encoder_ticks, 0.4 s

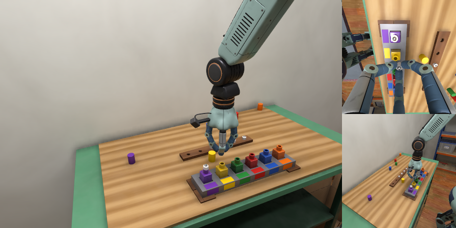R joints -13 17 125 -3 33 44, 381 88 983, 2 0 -100, 88 -48 2, 10, tips 0 -13 145, 12 7 145, -11 6 146. Torso joints 316. Base. Camera -115 401 1376, 87 -27 -42, -33 -94 -6
1898,2241,3465,2018,2426,2551,10,0,-13,145,12,7,145,-11,6,146,316,0,0,2048

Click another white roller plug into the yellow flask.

1893,2240,3490,2018,2408,2556,0,0,2,138,-6,-3,135,7,-4,134,316,0,0,2048
